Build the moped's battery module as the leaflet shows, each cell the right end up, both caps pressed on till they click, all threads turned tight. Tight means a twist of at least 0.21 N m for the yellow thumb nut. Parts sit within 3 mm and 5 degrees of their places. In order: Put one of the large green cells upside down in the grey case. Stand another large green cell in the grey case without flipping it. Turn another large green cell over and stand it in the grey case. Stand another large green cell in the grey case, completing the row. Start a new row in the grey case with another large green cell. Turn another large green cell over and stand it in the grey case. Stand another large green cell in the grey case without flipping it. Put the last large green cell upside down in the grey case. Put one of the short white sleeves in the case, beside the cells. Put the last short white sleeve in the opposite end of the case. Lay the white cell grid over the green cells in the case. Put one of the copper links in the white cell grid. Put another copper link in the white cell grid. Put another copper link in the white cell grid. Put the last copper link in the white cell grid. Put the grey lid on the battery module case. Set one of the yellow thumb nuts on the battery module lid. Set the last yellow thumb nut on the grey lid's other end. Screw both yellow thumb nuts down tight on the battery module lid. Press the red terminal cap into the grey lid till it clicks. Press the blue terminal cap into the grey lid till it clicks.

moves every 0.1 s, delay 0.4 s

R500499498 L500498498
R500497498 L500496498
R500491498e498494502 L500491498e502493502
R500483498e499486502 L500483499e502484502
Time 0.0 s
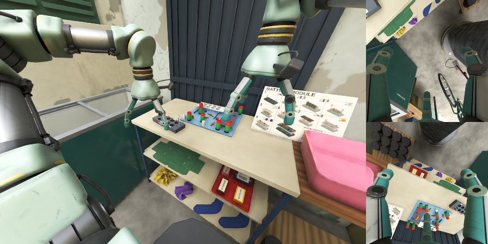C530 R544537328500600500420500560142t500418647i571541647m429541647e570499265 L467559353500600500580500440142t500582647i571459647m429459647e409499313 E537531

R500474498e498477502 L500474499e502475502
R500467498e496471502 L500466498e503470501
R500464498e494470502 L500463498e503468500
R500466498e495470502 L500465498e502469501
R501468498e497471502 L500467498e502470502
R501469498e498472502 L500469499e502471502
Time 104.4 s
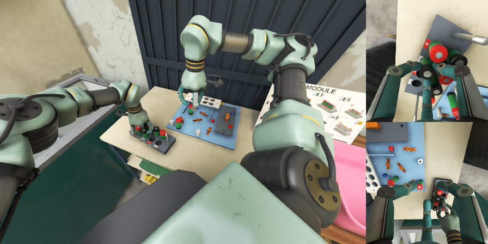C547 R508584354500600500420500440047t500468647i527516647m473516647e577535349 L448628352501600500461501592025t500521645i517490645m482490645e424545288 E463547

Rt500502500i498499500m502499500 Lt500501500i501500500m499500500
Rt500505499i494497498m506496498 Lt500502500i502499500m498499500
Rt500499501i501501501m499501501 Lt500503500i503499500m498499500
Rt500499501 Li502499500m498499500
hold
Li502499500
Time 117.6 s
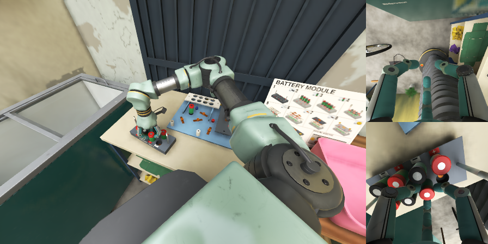C546 R458627347500600499512499401031t500477645i520512645m479513645e526552359 L378584255501600500494500600039t500527647i524486646m476486647e370522185 E463547

R541475540t500496502i503501501m497501501
R550492549i502501501
R553502553
R554507554
R554509554i501501500
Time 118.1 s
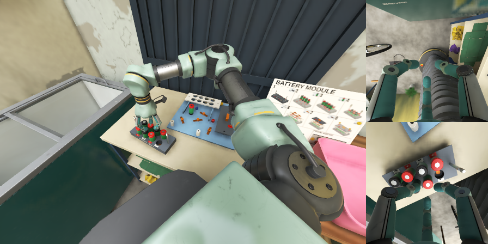C546 R461611350500600500512500401034t500475646i522513645m478513646e531542359 L378584255501600500494500600039t500527647i524486646m476486647e370522186 E463547

R554509553
R554509553
R554509553
R554509553
R554509553
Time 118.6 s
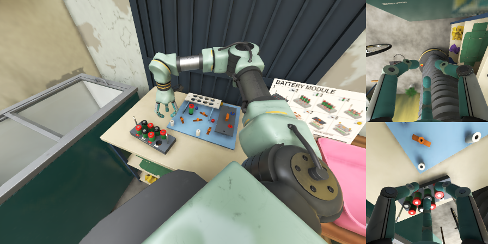C546 R480611370500600499512499401038t500473647i524514646m476514646e549542359 L378584255501600500494500600039t500527647i524486646m476486647e370522185 E463547

R549508548
R541507540
R529504528
hold
hold
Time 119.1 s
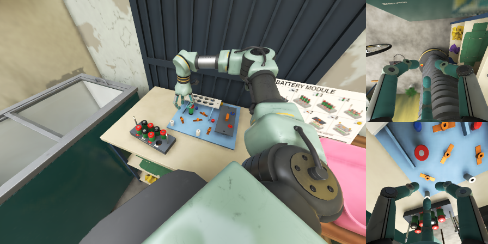C546 R499614390500600499512499401039t500473647i524514646m476514646e561545357 L378584255501600500494500600039t500527647i524486646m476486647e370522185 E463547

R502499500
R501499499
hold
hold
hold
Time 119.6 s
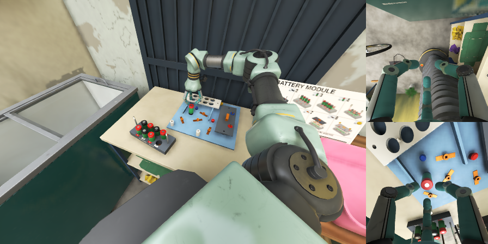C546 R512617403500600499512499401039t500473647i524514646m476514646e564547357 L378584255500600500494500600039t500527647i524486646m476486647e370522185 E463547

hold
R499498498
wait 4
R500508499501499500500t500498500i501501500m498501500
R501517499
R501525499
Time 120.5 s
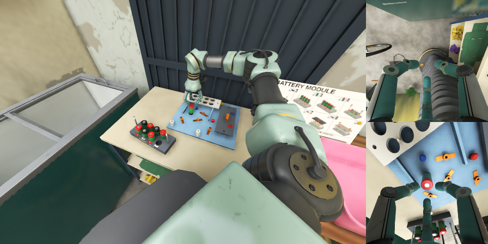C546 R512617403500600499512499401039t500473647i524514646m476514646e564547357 L378584255500600500494500600039t500527647i524486646m476486647e370522185 E463547

R501525499i501500500
R501519499
hold
hold
hold
hold
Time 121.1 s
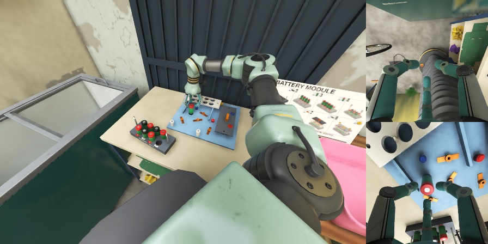C546 R512623403500600500513500401042t500471647i525515646m475515646e564550357 L378584256500600500494500600039t500527647i524486646m476486647e370522185 E463547

Rt500509500i493496500m507496500 Lt500505500i504498500m496498500
Rt500504499i497498499m503498499
Rt500511496i487492495m513492495
Rt500505500i496498500m504498500
Rt500498501i501501501m497501501
Rt500506497i491495496m509495496
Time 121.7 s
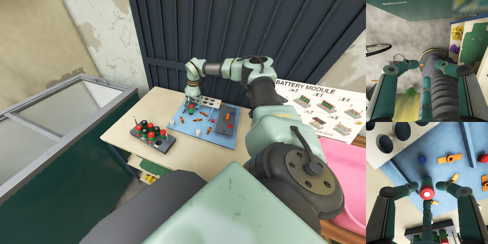C546 R512626403500600500513500401040t500473647i525514646m476514646e563551357 L378584255500600500494500600041t500529647i524486647m475486647e370522185 E463547

Rt500516491i479488487m522487487
Rt500520490i476486485m525486485
R498496496499500501500t500518491i478487486m523487486 L504499502502500499500
R496492491497500504500t500518491i478487486m523486486 L510499507504500496500
R492487483494500509500t500519491i477487486 L519499515507500491500
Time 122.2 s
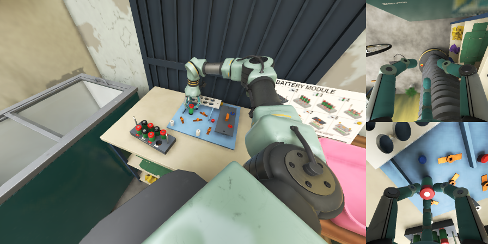C546 R512626403500600500513500401029t500478646i519511646m480511646e563551357 L378584256500600500494500600048t500532647i528484647m472484647e370522185 E463547

R488481476490500514500 L528499523511500486500
R485477470487500518500 L536499530514500482500
R484475466485500520500t500521489i474485483m526484483 L540499534516500480500
R483474465484500521500 L542500535516500479500
R483474464484500522500 L542500536516500478500
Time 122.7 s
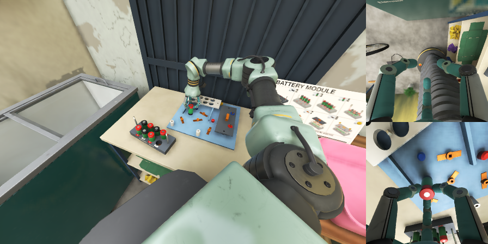C546 R511625401497600497513498401025t500479645i518510644m482511645e565551357 L380584258504600503494497600048t500532647i528484647m472484647e369523186 E463547

R482474465484500522500e516504494 L543500536516500478500e493519512
R482474464484500522500 L543500536517500478500e493520513
R482475464484500521500 L543500536517500478500e493522514
R482475464484500521500 L543500536517500478500e493524517
R482475464483500521500 L543500536517499478500e494526521
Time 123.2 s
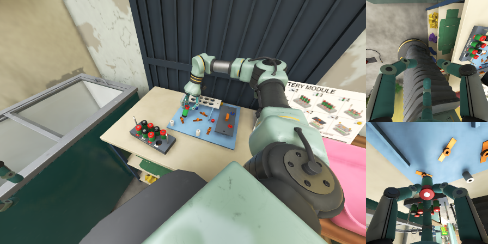C546 R503616388472594479515483403025t500479645i517510644m482511645e573552354 L395584271528594521492480598048t500532647i528484647m472484647e367530189 E463547

R482475464483500522500 L543501537517499478500e494528523
R482475464483500522500 L543501537517499478500
R482476464484500522500 L543501537517500478500
R482476464484500521500 L543501536517500478500
R482476463484500521500 L543501536517500478500
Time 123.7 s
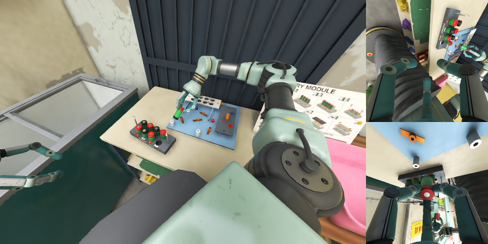C546 R495606374447575460523467408025t500479645i517510644m482511645e580555351 L413584287553575540484463591048t500532647i528484647m472484647e364537195 E463547

R482476463484500521500 L543502537517499478500
R481476463484500522500 L544502537517499478500
R481476463484500522500 L544502537516499479500
R481477464484500521500 L544501537516499479500
R483478467485500519500 L544501536515499481500
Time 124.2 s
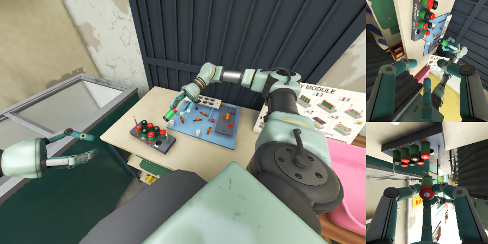C546 R488597360430547447534456417025t500479645i518510644m482511645e584559348 L430584302571547553471451582048t500532647i528484647m472484647e362551205 E463547

R485482472487500516500 L543501535513499483500
R490487479491500512500 L541500532509500488500
R494492487 L537499528
L533499524
R499497497 L529499519
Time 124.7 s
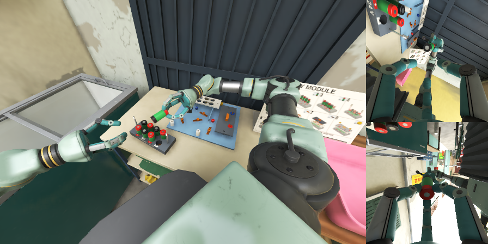C546 R480587346421514440547451427025t500479645i518510644m482511645e586565346 L447584317579513560456445571048t500532647i528484647m472484647e366575221 E463547

Rt500522488i475485483m525484484 L522499514
L513498508
hold
hold
hold
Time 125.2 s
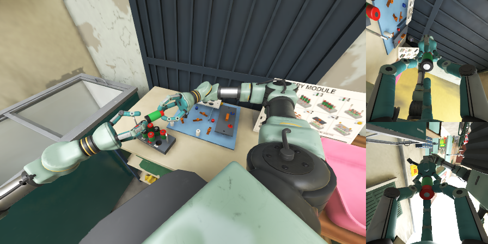C547 R477584341421501439552450431025t500479645i518510644m482511645e586567346 L461584329580500560450444566048t500532647i528484647m472484647e374586235 E463547

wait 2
Lt500491500i493504500m508504500
Lt500487500i490506500m511506500
Lt500488500i490506500m511506500
Lt500495498i495503498m506503498
Lt500489494i486508493m514508492
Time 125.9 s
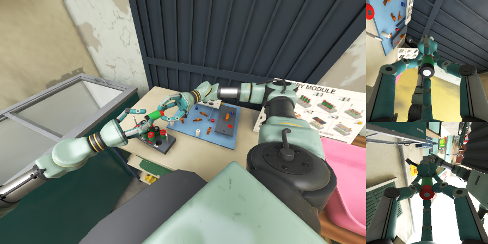C546 R477584341421501439552450431025t500480645i518510644m482511645e586567346 L465584331580500560450444566047t500532647i527484647m472484647e375585239 E463547

Lt500483491i479512487m522513486
Lt500485493i482510490m519511489
Lt500484493i480511489m521512488
Lt500484492
hold
Li479511488
Lt500483491i478512487m523513486
Rt500517491i480488488m519487489 Lt500479489i474515483m527516482
Rt500506498i493496497m507495497 Lt500477488i471516481m529517480
Rt500499500i501500500m499500500
Rt500498500i502501500m498501500 Lt500483492i478513487m523514486
Rt500497500i502502500m498502500 Lt500485493i480511489m521513488
Rt500497500i503502500m497502500
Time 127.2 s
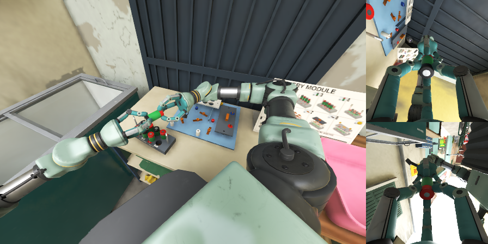C546 R477584341421501439552450431027t500478645i518510645m481511646e586567346 L465584331580500560450444566025t500520646i518490645m482490646e375585239 E463547

Rt500493501i506504501m494503501
hold
Ri504503501m495502500
Rt500498500i503502501m497502500
hold
Rt500499500
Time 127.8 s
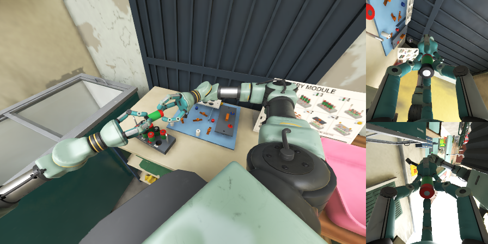C546 R477584341421500439552450431039t500472646i524513645m476514646e586567346 L465584331580500560450444566025t500520646i518490646m482490646e375585239 E463547

Le505512499
Le507518498
Le509524497
Le510525497
Le512527497
L501498498e515530497
